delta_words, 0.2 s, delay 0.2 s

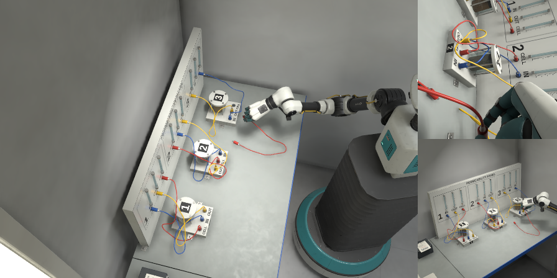R 166 1622 1144, -53 78 32, -68 -17 -71, 3, tips 16 34 123, 16 59 124, 7 45 63, -11 43 56, -22 42 51. Base. Camera 1762, -1 85 53, 100 1 0

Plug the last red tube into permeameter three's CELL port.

R right 9 up 57 away 34 tipnear 18 cw 19 tipright 6 close 3t501509497i501492497m500500500r500500500l501499501 B500500500
